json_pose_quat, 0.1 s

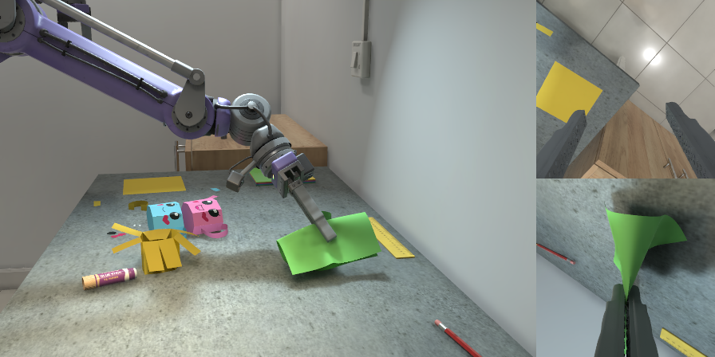R 375 -841 60, -8 -72 -69, 64 49 -59, 2. L 487 -43 304, 0 0 -100, 0 100 0, 80. Camera -308 -1241 354, 77 58 -25, 60 -80 0
{"right": {"position": [0.375, -0.841, 0.060], "rotation": [0.100, 0.331, 0.856, -0.383], "gripper": 0.002}, "left": {"position": [0.487, -0.043, 0.304], "rotation": [0.000, 0.000, 1.000, 0.000], "gripper": 0.080}}

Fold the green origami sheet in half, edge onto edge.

{"right": {"position": [0.386, -0.833, 0.046], "rotation": [0.075, 0.311, 0.847, -0.423], "gripper": 0.001}}
